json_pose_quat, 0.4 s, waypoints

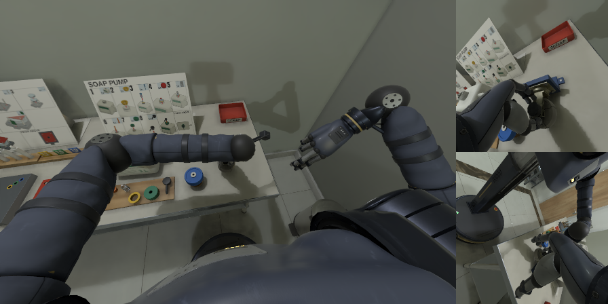R 313 -340 1004, 31 14 -94, -41 91 0, 96, tips 15 -12 123, 24 105 124, 6 106 125, -10 40 66, -21 39 60. L 439 -104 901, -1 0 -100, -97 -26 1, 38, tips 14 -20 124, 24 -73 126, 6 -74 125, -10 -41 61, -21 -39 55. Base. Head -16 55. Camera 119 -20 1416, 55 -16 -82, -27 -96 0
{"right": {"position": [0.313, -0.340, 1.004], "rotation": [0.171, -0.205, 0.963, 0.037], "gripper": 0.096, "thumb": [0.015, -0.012, 0.123], "index": [0.024, 0.105, 0.124], "middle": [0.006, 0.106, 0.125], "ring": [-0.010, 0.040, 0.066], "little": [-0.021, 0.039, 0.060]}, "left": {"position": [0.439, -0.104, 0.901], "rotation": [0.001, 0.793, -0.609, -0.004], "gripper": 0.038, "thumb": [0.014, -0.020, 0.124], "index": [0.024, -0.073, 0.126], "middle": [0.006, -0.074, 0.125], "ring": [-0.010, -0.041, 0.061], "little": [-0.021, -0.039, 0.055]}, "base": [0.000, 0.000, 0.000], "head": [-0.276, 0.961]}

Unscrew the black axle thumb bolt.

{"right": {"index": [0.023, 0.106, 0.124]}, "left": {"position": [0.440, -0.104, 0.901], "rotation": [0.000, 0.459, -0.888, 0.000], "thumb": [0.015, -0.020, 0.124], "index": [0.024, -0.074, 0.125], "ring": [-0.010, -0.039, 0.064], "little": [-0.021, -0.039, 0.059]}}
